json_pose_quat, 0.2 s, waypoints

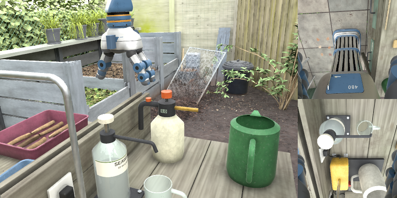R 169 -709 405, 0 0 -100, 5 100 0, 115, tips 0 -72 116, 16 70 118, -15 70 118. L 447 -27 434, 0 0 -100, 0 -100 0, 115, tips 0 72 116, 15 -71 117, -15 -71 117. Camera 717 -388 551, -86 -40 -33, -40 91 -4
{"right": {"position": [0.169, -0.709, 0.405], "rotation": [0.000, -0.026, -1.000, -0.002], "gripper": 0.115, "thumb": [0.000, -0.072, 0.116], "index": [0.016, 0.070, 0.118], "middle": [-0.015, 0.070, 0.118]}, "left": {"position": [0.447, -0.027, 0.434], "rotation": [0.000, -1.000, 0.000, 0.000], "gripper": 0.115, "thumb": [0.000, 0.072, 0.116], "index": [0.015, -0.071, 0.117], "middle": [-0.015, -0.071, 0.117]}}

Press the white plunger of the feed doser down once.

{"done": true}
